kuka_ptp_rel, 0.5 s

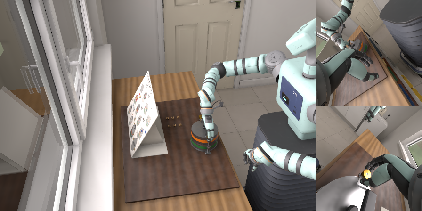R joints 66 44 -58 102 102 -71 3, 460 -26 930, 0 -1 -100, 15 99 -1, 29, tips 13 19 104, 21 60 105, 6 61 105. L joints 65 93 -69 130 129 -52 -32, 351 217 966, 0 0 -100, -9 100 0, 30, tips 13 -18 105, 20 -60 105, 5 -61 105. Torso joints 256. Base. Camera 817 1013 1954, -8 -79 -61, -99 14 -4

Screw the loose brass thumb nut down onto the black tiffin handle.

R: PTP_REL {A1 8.66, A2 -12.67, A3 -2.07, A4 -26.26, A5 37.28, A6 -35.84, A7 -46.19}
R: GRIP(20.7)
R: SET_thumb({thumb_x 0.0, thumb_y 4.9, thumb_z 0.0})
R: SET_index({index_x 0.1, index_y -5.0, index_z 0.0})
R: SET_middle({middle_x 0.1, middle_y -5.1, middle_z 0.7})
L: PTP_REL {A1 0.05, A2 0.06, A3 0.00, A4 0.19, A5 -0.15, A6 0.06, A7 0.19}
